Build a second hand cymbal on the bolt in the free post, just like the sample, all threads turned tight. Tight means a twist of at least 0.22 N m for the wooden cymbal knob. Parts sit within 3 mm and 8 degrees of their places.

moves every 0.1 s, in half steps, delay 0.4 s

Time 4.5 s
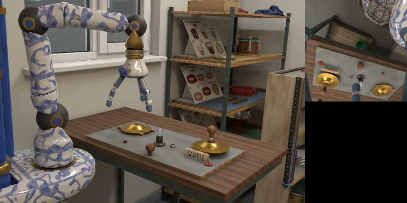C513 R487568535500600501436499577142t500418647i571541647m429541647e406504537

hold
B504499504
B513498514
B523496526
B531494536
B536494541
B535494539
B530495533
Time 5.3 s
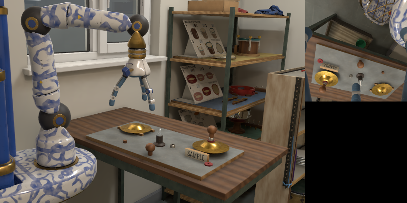C513 R490568539500600501434499575142t500418647i571541647m429541647e408504539

B521496524
hold
hold
hold
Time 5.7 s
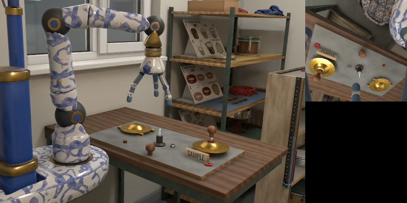C513 R503568558500600501426499567142t500418647i571541647m429541647e421504547

hold
hold
hold
R502510517500498500500
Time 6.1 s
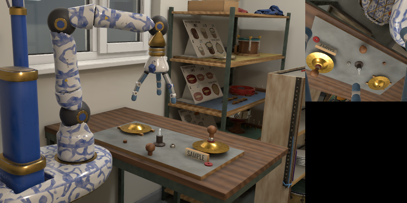C513 R505568562500600501424499565142t500418647i571541647m429541647e425504550

R507522536500496500500
R511534557500488500500
R512542573500480500500
R513548583500474500500
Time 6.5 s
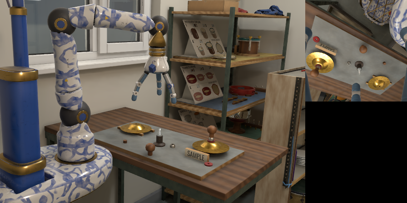C513 R505568562500600501424499565142t500418647i571541647m429541647e425504550

R514552588501472498500
R515554591501470498500
R515554591501470498500
R515552591503470499500
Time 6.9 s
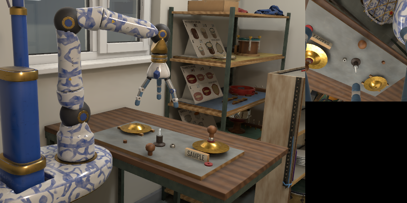C513 R508576576499600500417500556142t500418647i571541647m429541647e429503554

R515554591503470499500
R515552591501470498500
R515552591501470498500
R514550588503474499500
